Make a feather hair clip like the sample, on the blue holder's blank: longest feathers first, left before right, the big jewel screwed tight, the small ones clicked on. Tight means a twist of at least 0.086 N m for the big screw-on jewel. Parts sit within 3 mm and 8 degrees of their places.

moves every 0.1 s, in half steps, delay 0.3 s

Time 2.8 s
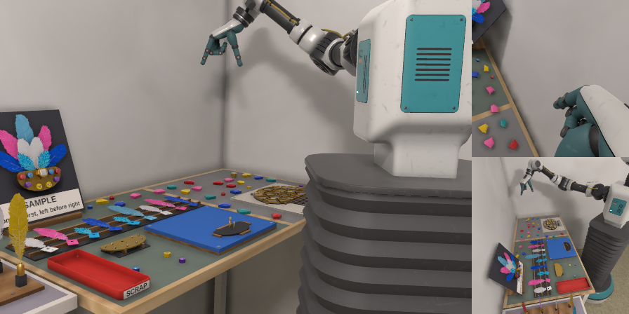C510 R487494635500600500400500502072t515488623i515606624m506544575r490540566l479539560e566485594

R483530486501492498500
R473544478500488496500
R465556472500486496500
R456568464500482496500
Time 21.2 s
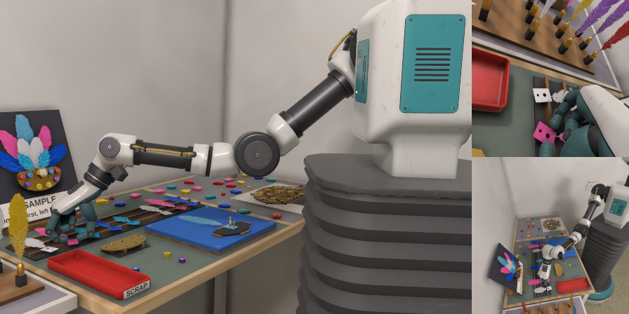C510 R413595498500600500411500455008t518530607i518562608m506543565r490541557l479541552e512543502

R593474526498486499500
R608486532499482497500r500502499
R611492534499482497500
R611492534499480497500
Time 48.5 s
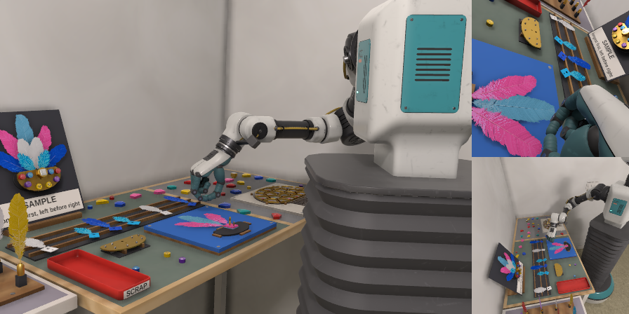C510 R485585547500600499413500450000t517540607i519552609m507543574r490540566l479539560e583534579

R542494432501460498500m500500497r500501498l501501498
R540496435499462497500m500500497r500501498l501501498
R531506451498474499500l500501498
R521514466498484499500t500502498i500498498m500500499
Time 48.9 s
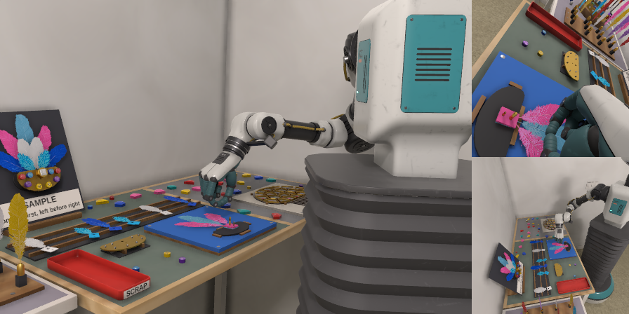C510 R494584532500600500432500427000t517540607i519551608m507543571r490540563l479539557e585540574

R511512481r500500499
hold
hold
R498498499
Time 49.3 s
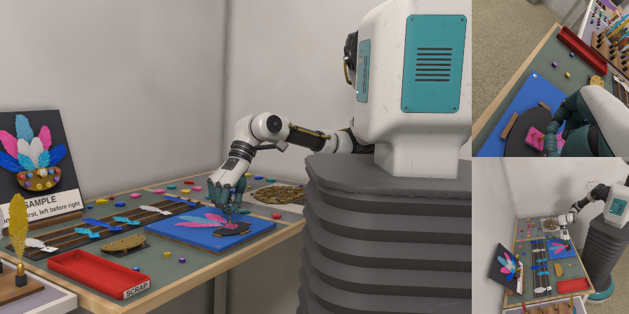C510 R499586525501600499443500418000t517540606i519551608m507543569r490541561l478540555e587548566

hold
Rm500500499
hold
R497500496
Ri501499499
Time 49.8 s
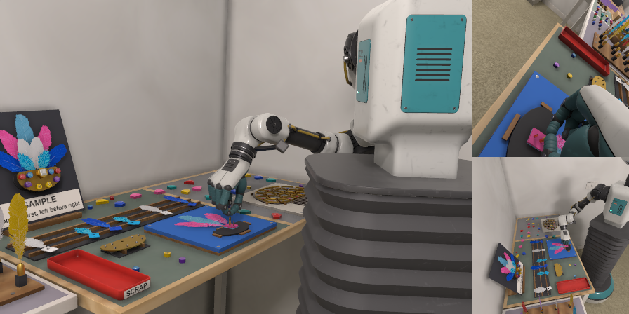C510 R499586525501600499442500418000t517540606i519551608m507543568r490541561l478540555e587548566

hold
hold
R499498497500502504500
R497496496499506513500
R496496495499508518500
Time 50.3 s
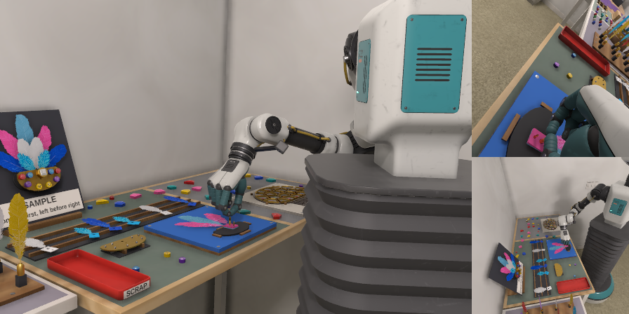C510 R499587525501600499442500418000t517540606i520552608m507543568r490541561l478540555e587548565

R495496493498510520500
R495498493497510521500
R495498493499510522500
R495498493499510522500
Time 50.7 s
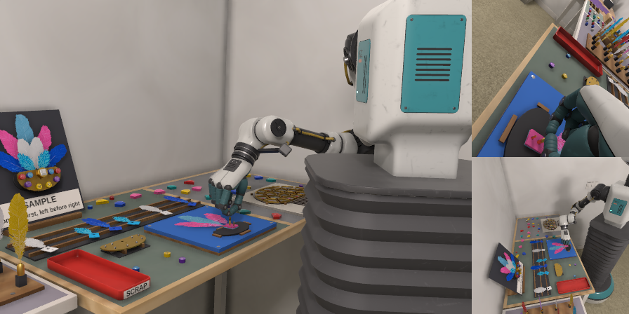C510 R498586524492600498439494421000t517540606i520552608m507543568r490541561l478540555e592546566

R495500493497510521500
R496502495499508515500
R496504495
R496504495501502503500
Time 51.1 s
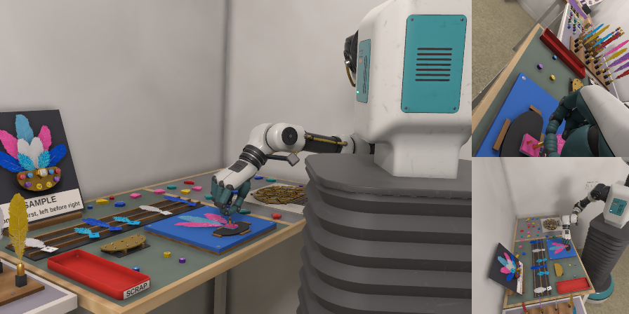C510 R497586523477597498435483426000t517540606i520552608m507543568r490541561l478540555e600546563

R496506498
R498506499
R499508497i500498499
R499508497
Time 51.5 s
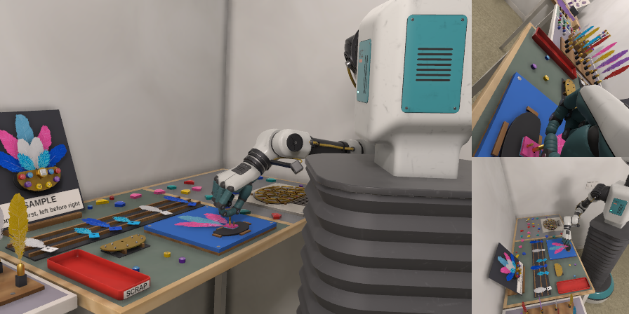C510 R496587523471596498434479428000t517540606i520552608m507543568r490541561l478540555e602548559

R499498497i500497499m500500501
Rt502504499i501495497m500501499r500501499
Rt502505498m500501498r500501498l500501498
Rm500500497r500501497
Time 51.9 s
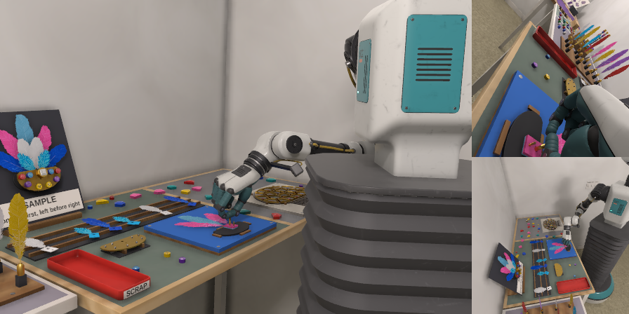C510 R496588523471596498434479428000t516541604i520552607m507543568r490541561l478540555e602549558

Rt501504498m500500497l500501498
Rm500500497r499501498l500501498
Ri500496497m500501498
R497488501t500500499i499499498m500500501l500499500
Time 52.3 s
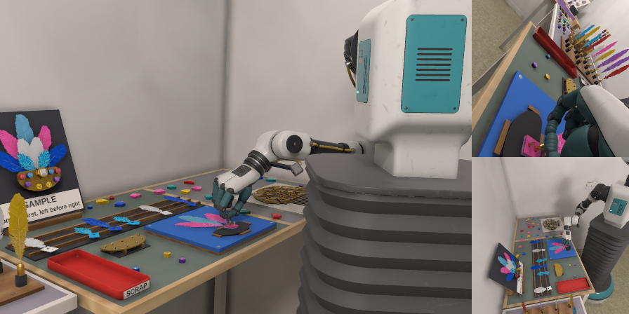C510 R496588523471596498434479428000t517541605i521551607m507544566r490542558l478541553e602548559

R493472508t500492502i499507500m500499505r500498503l500500502
R485470528499510497500t499485501i498516501m500500506r501498507l501498504
R473484549498522492500t500484502i498518501m500500506r500499505l501498506
R467496564497532489500t500490502i498511501m499500506r500500503
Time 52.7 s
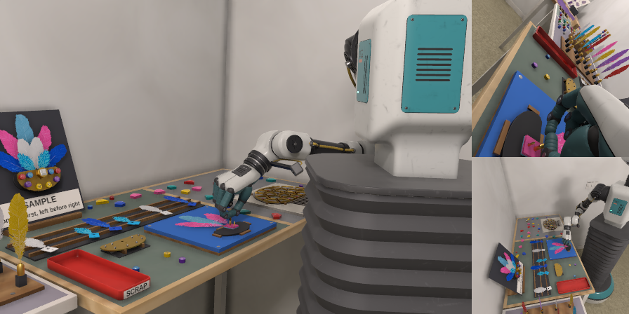C510 R496586523471596498434479428000t517540605i521552607m507544564r490543557l478541552e601545563

R462502573495536488500t500496500i498504500r500500502l500499504
R463504576495536488500t500500499m500500503r500500502l500500502
R461504575497536489500r500500502
R461504575497536489500i500499500r500500502
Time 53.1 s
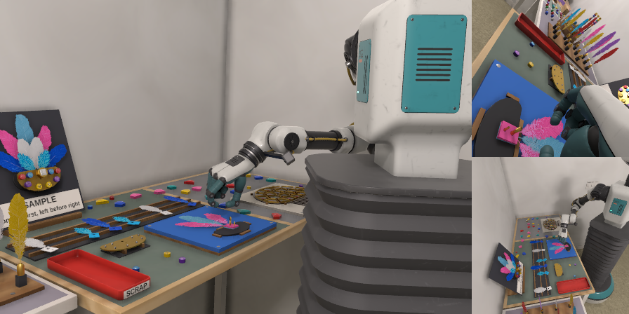C510 R491584535477597500422482440017t517524607i518569608m506544573r490541563l478539558e595535575

R464506574497536489500
R464506574497534489500
R463506576497534489500t500501500
R463504576497534489500
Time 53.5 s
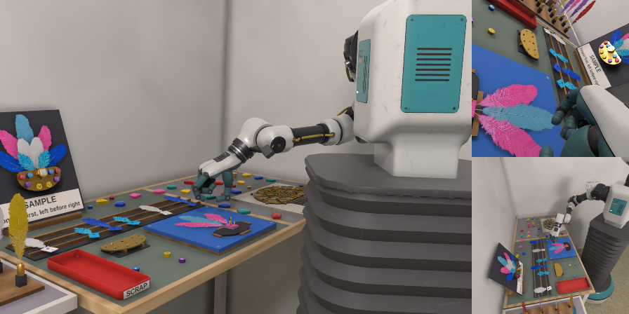C510 R484585551486599502408487462017t517525606i517569608m506544574r490541566l478539560e588530580

R463504576497536489500
R466508570497534489500
R470514563497530489500
R478522545499520493500
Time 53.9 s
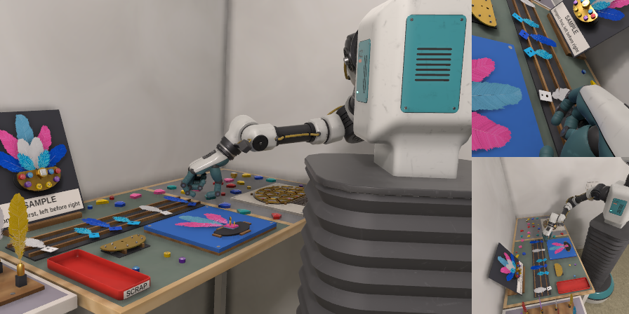C510 R477587567494600501401494486016t517525606i517569608m506544574r490541566l478539560e582534579

R488530525501510498500
R497524510
R499508502502500501500
hold
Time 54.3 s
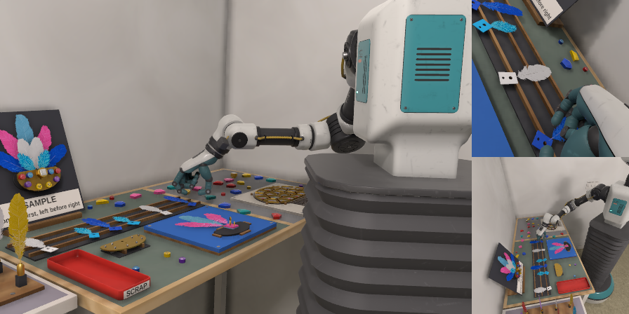C510 R471591579501600499400501505016t517526606i517569608m506544574r490541566l478539560e575541574

hold
hold
hold
hold
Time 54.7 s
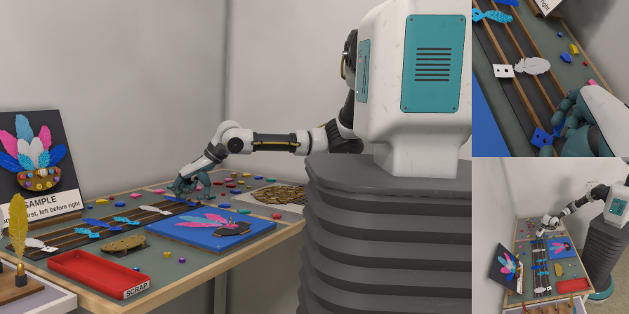C510 R471593580500600500400500505016t517526606i517569608m506544574r490541566l478539560e575542573

R502496496
hold
R501496498
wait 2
R501506498
R501512498
R501514498
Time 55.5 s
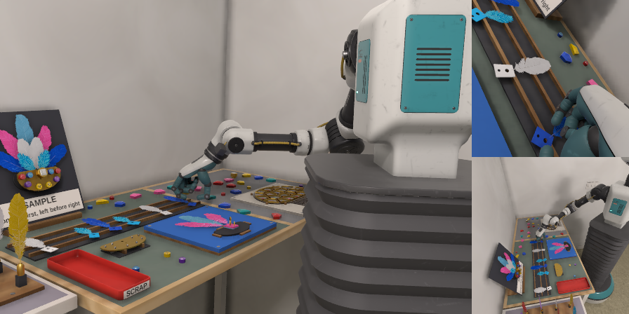C510 R471593579500600500400500505016t517526606i517569608m506544574r490541566l478539560e575542573

R501512498
hold
hold
hold
